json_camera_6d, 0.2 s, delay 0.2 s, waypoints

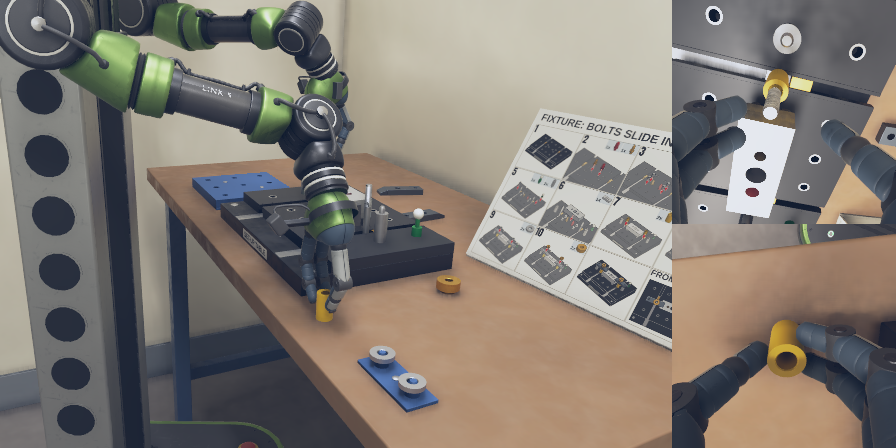R -14 101 851, -4 94 33, -46 -31 83, 17, tips 0 -18 146, 12 16 147, -12 17 147. L -25 -150 1201, -7 95 30, 81 -12 57, 49, tips 0 34 145, 12 -32 146, -12 -33 147. Base. Camera 413, 5 -94 -33
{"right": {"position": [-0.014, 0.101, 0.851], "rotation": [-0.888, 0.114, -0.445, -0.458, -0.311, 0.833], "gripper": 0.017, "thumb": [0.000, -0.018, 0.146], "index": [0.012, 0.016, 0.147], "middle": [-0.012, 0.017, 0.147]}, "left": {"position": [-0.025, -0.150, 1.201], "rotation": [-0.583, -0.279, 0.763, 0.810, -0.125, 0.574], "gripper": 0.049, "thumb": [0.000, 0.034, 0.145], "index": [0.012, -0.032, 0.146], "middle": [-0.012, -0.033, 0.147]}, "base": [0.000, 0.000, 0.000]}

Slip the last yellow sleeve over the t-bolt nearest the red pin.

{"right": {"position": [-0.013, 0.079, 0.853], "rotation": [-0.884, 0.111, -0.454, -0.465, -0.313, 0.828], "gripper": 0.001, "thumb": [0.000, -0.011, 0.143], "index": [0.012, 0.011, 0.145], "middle": [-0.012, 0.011, 0.145]}, "left": {"position": [0.025, -0.151, 1.211], "rotation": [-0.807, -0.229, 0.544, 0.587, -0.210, 0.782], "gripper": 0.050, "thumb": [0.000, 0.034, 0.145], "index": [0.012, -0.033, 0.146], "middle": [-0.012, -0.033, 0.147]}, "base": [0.000, 0.000, -0.001]}
